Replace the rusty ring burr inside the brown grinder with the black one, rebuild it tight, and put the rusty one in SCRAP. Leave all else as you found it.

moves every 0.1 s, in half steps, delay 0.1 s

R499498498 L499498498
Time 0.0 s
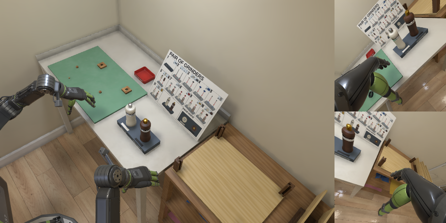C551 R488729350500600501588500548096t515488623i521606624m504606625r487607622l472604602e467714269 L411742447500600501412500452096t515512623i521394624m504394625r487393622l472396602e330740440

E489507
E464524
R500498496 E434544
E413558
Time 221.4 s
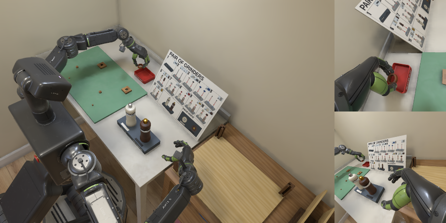C551 R518730387440561552566500575064t515507624i524586625m506586625r490541566l478539560e481713289 L478758547500600499401500513028t515475624i524433625m506432625r490457556l478458551e391708514

Re499500501 L509528497e517510495
L497520500
L496508501
L497502500500500500500
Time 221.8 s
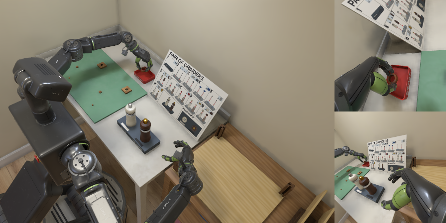C551 R518730387440561552566500575064t515507624i524586625m506586625r490541566l478539560e481713288 L479763546500600500401500515028t515475624i524433625m506432625r490457556l478458551e393710514

hold
hold
hold
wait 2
L496496501
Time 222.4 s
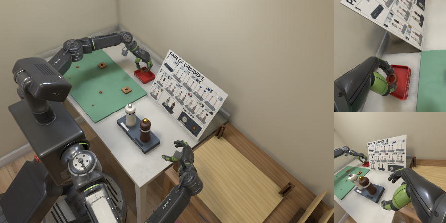C551 R518730387440561552566500575064t515507624i524586625m506586625r490541566l478539560e481713289 L480763547500600500401500515028t515475624i524433625m506432625r490457556l478458551e393710514

L496494501
hold
hold
L496498499
hold
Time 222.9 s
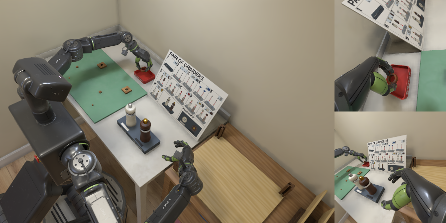C551 R518730387440561552566500575064t515507624i524586625m506586625r490541566l478539560e481713289 L479762547500600500401500515028t515475624i524433625m506432625r490457556l478458551e392710514

L499504499
L501516496
L500528494
L500534497
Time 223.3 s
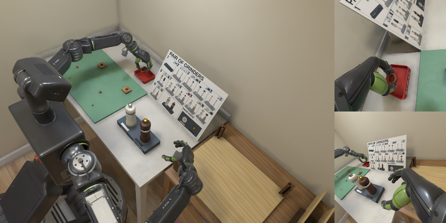C551 R518730387440561552566500575064t515507624i524586625m506586625r490541566l478539560e481713289 L480765546500600500401500515028t515475624i524433625m506432625r490457556l478458551e393711514

L499534499
L499530499
L497522500
hold
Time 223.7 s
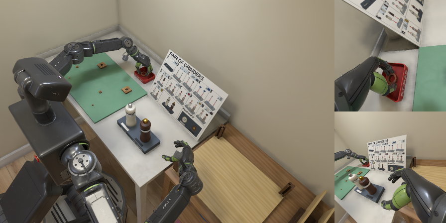C551 R518730387440561552566500575064t515507624i524586625m506586625r490541566l478539560e481713289 L480772546500600500401500515028t515475624i524433625m506432625r490457556l478458551e393715514

hold
hold
L497500500
L497504500
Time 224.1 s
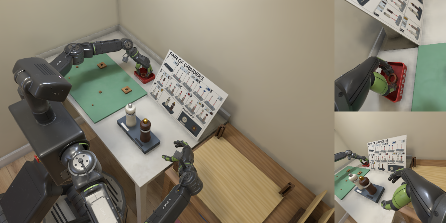C551 R518730387440561552566500575064t515507624i524586625m506586625r490541566l478539560e481713289 L480773546500600500401500515028t515475624i524433625m506432625r490457556l478458551e393715514

L497508500
L497510500
L497510500
L497510500
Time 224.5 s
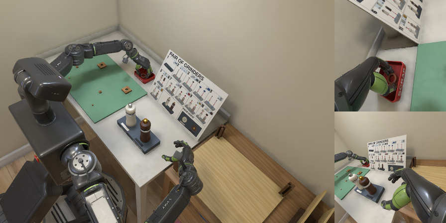C551 R518730387440561552566500575064t515507624i524586625m506586625r490541566l478539560e481713289 L480775546500600500401500515028t515475624i524433625m506432625r490457556l478458551e393717514

L497498500
L497496500
hold
hold
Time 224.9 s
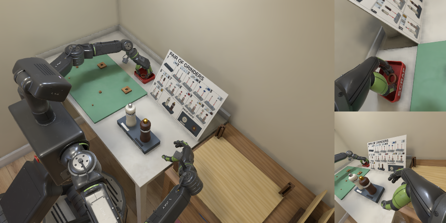C551 R518730387440561552566500575064t515507624i524586625m506586625r490541566l478539560e481713289 L480775546500600500401500515028t515475624i524433625m506432625r490457556l478458551e393717514

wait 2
Lt501491498i499506498m500503499
Lt500497500i500502500m500501500
Lt500501500i500499500m500499500
Lt500503500i500497500m500497500
Lt500503500i500496500m500496500
hold
Li500497500m500499500r500502502l500501501
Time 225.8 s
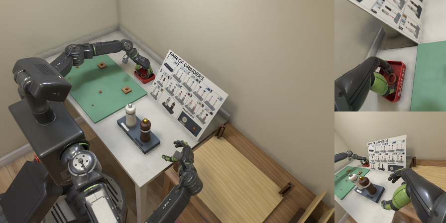C551 R518730387440561552566500575064t515507624i524586625m506586625r490541566l478539560e481713289 L480775546500600500401500515036t515479624i524429625m506427625r490457556l478458551e393716514

Lr500501504l500500503
L499494499r500501503l500501504
L499478499m500499500r500501506l501503504
L499460501l501502505
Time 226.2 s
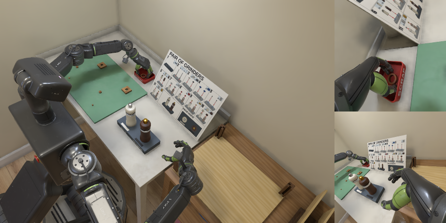C551 R518730387440561552566500575064t515507624i524586625m506586625r490541566l478539560e481713289 L480774546500600500401500515037t515479624i524427625m506427625r490459561l478460555e393716514

L497448500r500501505
L497440500r500500502
L497430500r500500501l500500501
L493422496r500500501
